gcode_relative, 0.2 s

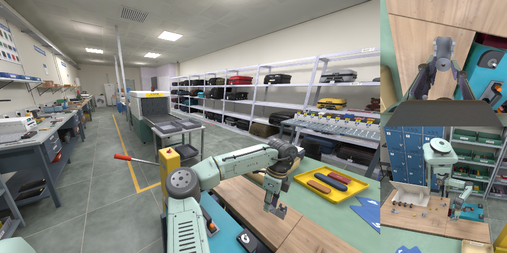R 754 50 78, 1 0 -100, -98 18 -1, 33. Base. Head 37 17. Camera 230 56 534, 76 58 -29, 61 -80 0

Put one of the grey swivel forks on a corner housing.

G91 G1 X-39.5 Y12.9 Z2.3 A0.3 B0.0 C-2.4 S22.3
